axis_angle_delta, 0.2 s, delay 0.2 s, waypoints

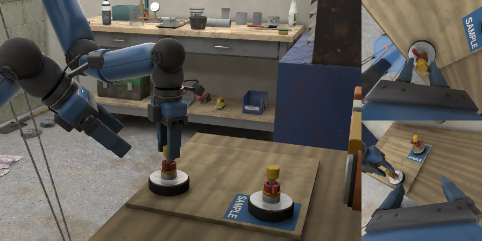R 478 -273 1018, 63 35 -69, 44 -89 -5, 94. L 520 -52 911, 0 0 -100, 65 -76 0, 41. Camera 781 -1082 1331, -21 93 -31, 98 22 0

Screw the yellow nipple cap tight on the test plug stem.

right position: 0.0 0.0 0.0
left position: 0.0 0.0 0.0; rotation: 0.00 0.00 1.00 44.4; gripper: 0.1
